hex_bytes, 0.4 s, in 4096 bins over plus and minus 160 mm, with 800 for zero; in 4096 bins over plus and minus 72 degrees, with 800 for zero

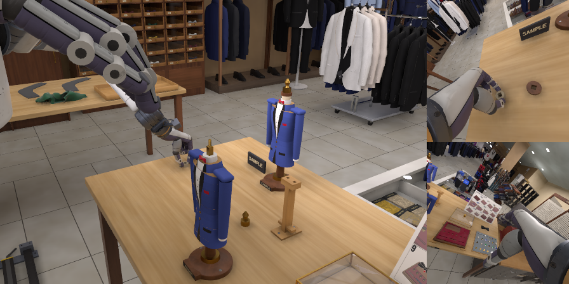R -105 92 237, 31 94 12, 88 -34 33, 96, tips 15 -12 123, 21 106 124, 4 106 125, -13 107 122, -28 104 102. L -99 592 1172, 13 98 -12, -65 0 -76, 9, tips 15 -29 124, 15 -63 125, 7 -44 69, -10 -40 61, -21 -40 55. Camera 1458, 0 40 92, 100 0 0

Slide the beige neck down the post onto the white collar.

80080080080080080000080080080080080080080080080080080080080080080086B832703800800800FFF8008008008008008008027FD7C68018007DE7F67F87DD
